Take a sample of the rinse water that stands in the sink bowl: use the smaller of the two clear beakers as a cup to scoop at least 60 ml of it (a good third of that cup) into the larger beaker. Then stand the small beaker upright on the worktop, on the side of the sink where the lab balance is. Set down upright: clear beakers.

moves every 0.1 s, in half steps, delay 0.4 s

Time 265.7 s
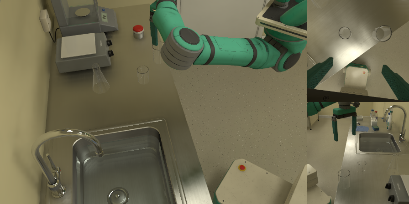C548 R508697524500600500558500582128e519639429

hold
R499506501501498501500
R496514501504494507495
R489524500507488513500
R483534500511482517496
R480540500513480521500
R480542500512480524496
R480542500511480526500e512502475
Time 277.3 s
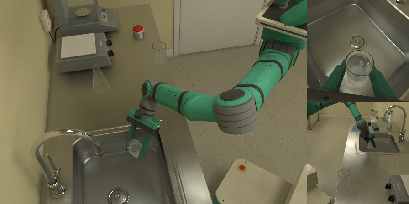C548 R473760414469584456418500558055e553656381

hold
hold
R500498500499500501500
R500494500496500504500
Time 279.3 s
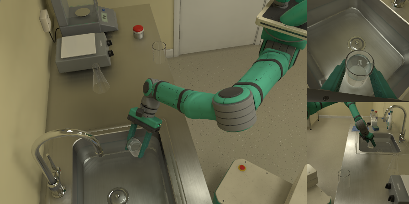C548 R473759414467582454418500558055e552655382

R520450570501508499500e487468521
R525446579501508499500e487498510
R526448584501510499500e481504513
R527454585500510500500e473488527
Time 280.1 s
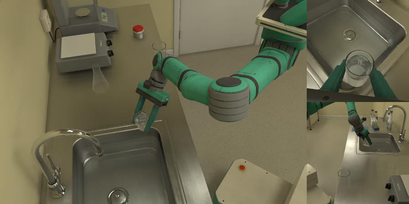C548 R481743438463583458425500566055e548649386

R530488596500512500500e444496563
R530494596501512499500e444500569
R530496596500512497500e444502574
R530496596500512500500e444504580
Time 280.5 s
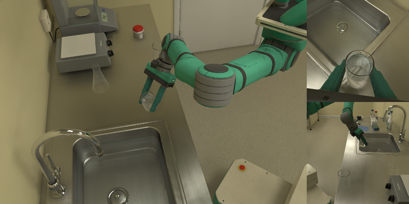C548 R488736459459583461431500572055e539646396

R531496598500512500500e447504586
R531496598500512500500e451504590
R531496598501512499500e457504593
R530496596501512499500e461506594
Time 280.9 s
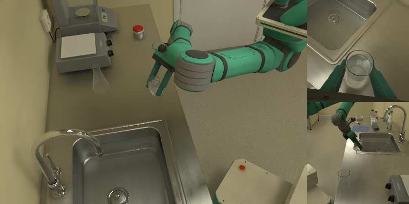C548 R494735480456583465437500578055e527645411

R531498598500512500500e466500600
R531498598500512500500e475486606
R530496596500512500500e483488603
R532496595501512499500e485500596
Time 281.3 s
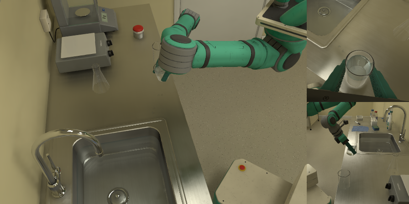C548 R501734501453583469445500583055e516646430

R527496588503510500500e489506586
R523496572500508500500e495504572
R516496551500506500500
R511498534
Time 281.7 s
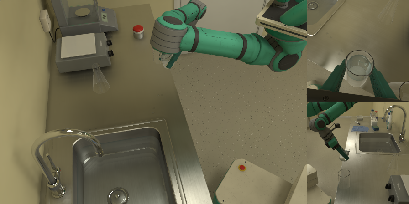C548 R508734523451583473452500588055e510645454

R505498517503502500500
hold
R500500500500502500500
hold
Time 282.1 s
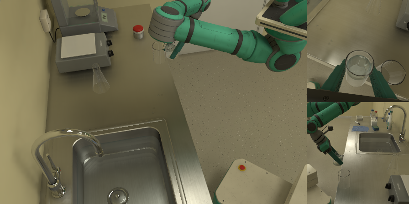C548 R513733537449583476457500590055e508646470

hold
hold
hold
R500498500
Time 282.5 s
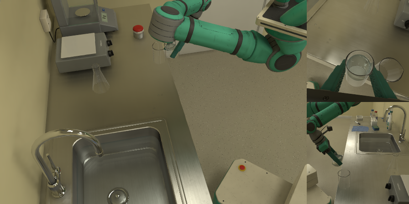C548 R513733538449583477458500591055e508646471

hold
hold
hold
hold
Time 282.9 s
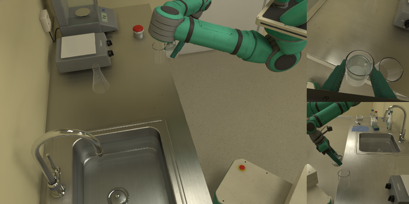C548 R513733538449583477458500591055e508646472

hold
hold
R506500514500500497500
R511500531503500494500
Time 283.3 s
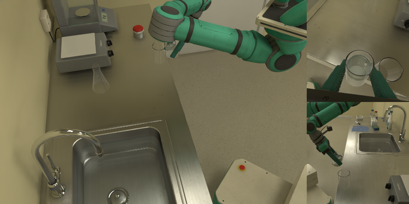C548 R513733538449583477458500591055e508646472

R518502553506500492500e498510535
R518502569506500489500e500512545
R506500584507500487500e499518548
R495500586510500485500e498524538
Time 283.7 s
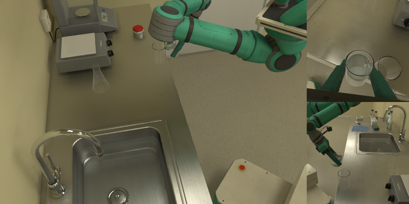C548 R514733540450584477458500591055e508647472

R484504575514500480500e494528511
R480506556517500478500
R481506530520500478500
R487504513520498478500
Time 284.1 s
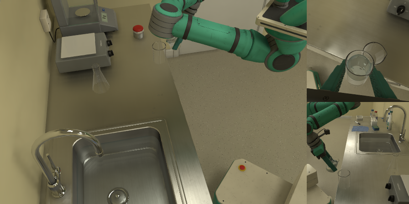C548 R517734556458589481458500591055e508650482

R493502504520498478500
R499504504519498479500
R500504506519498482500
R500502506519498482500e498530455
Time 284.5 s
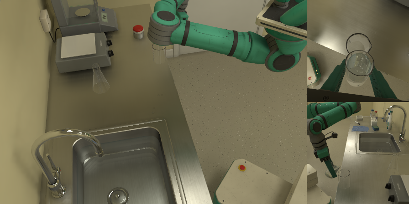C548 R513735566474596492457496590055e506657481

R500500506519498485500
R500500506519498485500
R501500507520498483500
R501498507520496483500
